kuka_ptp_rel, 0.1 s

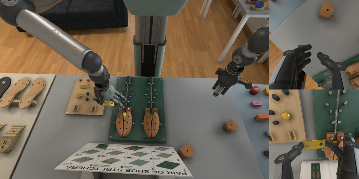R joints 86 43 -116 113 -64 -13 67, 429 -214 85, 0 0 -100, 0 100 0, 56, tips 0 -37 145, 23 87 141, 0 37 146, -23 79 145. L joints 99 67 -123 127 -68 -12 -73, 373 326 137, 0 1 -100, 77 -63 0, 15, tips 0 17 145, 23 -16 147, 0 -15 147, -23 -15 147. Torso joints 902. Base. Camera 814 -42 775, -57 -5 -82, -5 100 -2

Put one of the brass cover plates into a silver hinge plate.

R: PTP_REL {A1 -0.99, A2 -3.36, A3 0.78, A4 -1.37, A5 -0.41, A6 -0.21, A7 2.17}
R: GRIP(41.3)
L: PTP_REL {A1 -0.01, A2 -0.06, A3 0.01, A4 0.05, A5 -0.02, A6 -0.04, A7 0.11}
L: GRIP(14.7)
